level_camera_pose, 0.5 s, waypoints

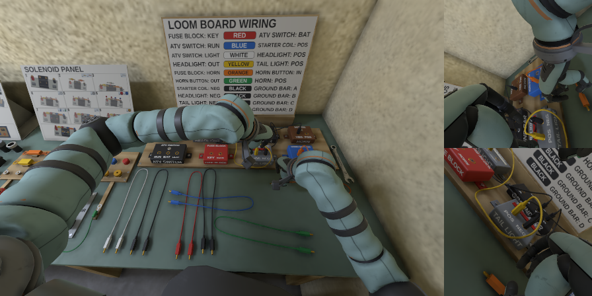R 178 503 319, 1 100 0, -7 0 100, 11, tips 14 23 90, 14 56 92, 5 36 62. L 92 380 338, -4 98 21, -86 7 -51, 16, tips 13 -19 105, 13 -59 105, 5 -37 62. Base. Head 14 43. Camera 545, -2 74 67, 100 2 0
R544626330501600500493500600011t500500500i500500500m500500500 L523595334496598521414507449016t500500500i500500500m500500500 B500500500 E500500

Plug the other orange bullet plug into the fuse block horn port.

R544626330500600500493500600011 L506586335496600509437504423012t501497499i500503500m500500501
